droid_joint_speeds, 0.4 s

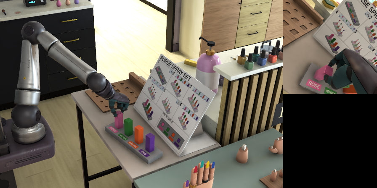R joints -55 33 -92 123 79 56 -88, 455 -66 104, -1 1 -100, 98 19 -1, 10, tips 14 30 124, 16 66 126, 7 45 63, -11 43 56, -22 42 51. Torso joints 558. Base. Camera -84 -1344 1033, 39 76 -51, 89 -45 1

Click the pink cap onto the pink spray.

[-0.05, 0.05, -0.10, -0.03, -0.02, 0.09, 0.05, 0.72, -0.004, -0.074, 0.012, -0.007, 0.073, 0.012, 0.000, 0.000, 0.008, 0.002, -0.006, 0.006, -0.001, -0.002, 0.003, 0.001, 0.000, 0.000, 0.000]
